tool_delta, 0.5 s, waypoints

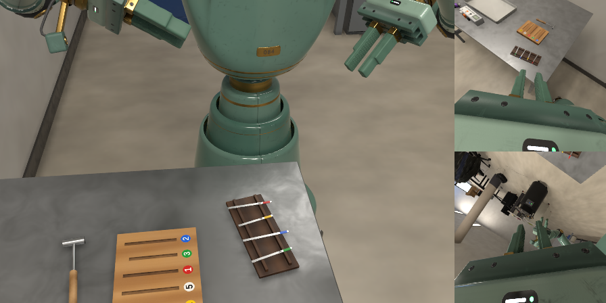R -65 279 587, 88 46 -12, -26 68 69, 24. L 215 375 677, -60 65 -47, -55 9 83, 20. Camera 1417, 0 63 77, 100 0 0

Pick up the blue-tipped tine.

R574584558500500501500 L406510581
